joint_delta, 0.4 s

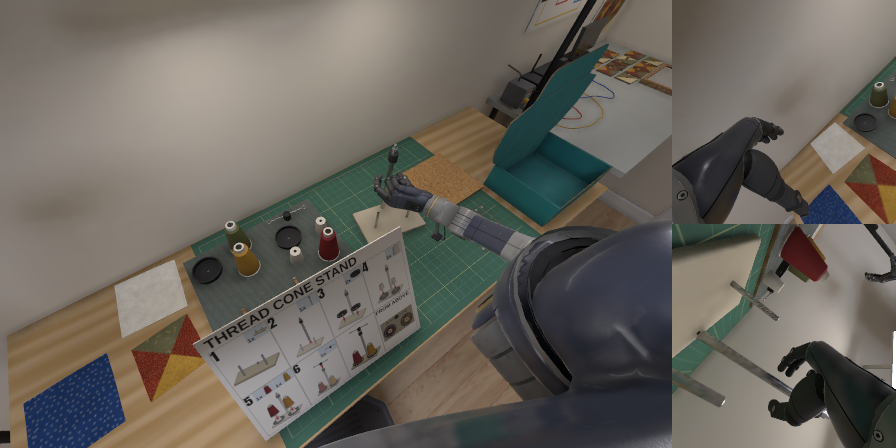R joints 80 55 -113 57 14 51 -49, 572 -393 155, 99 -13 0, 13 99 0, 43, tips 15 18 124, 24 76 125, 6 76 125, -10 40 66, -21 39 59. L joints 80 69 -56 109 67 -92 14, 444 380 371, 0 0 -100, -100 0 0, 96, tips 15 12 123, 21 -106 124, 4 -106 125, -13 -107 122, -28 -104 102. Torso joints 748. Base. Head -23 54. Camera 100 -28 739, 54 -23 -81, -39 -92 0

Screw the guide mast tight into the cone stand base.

R514505489511504503498501t500500500i500500500m500500500l500500500 L500501501500501499500500 B500500500 E501500
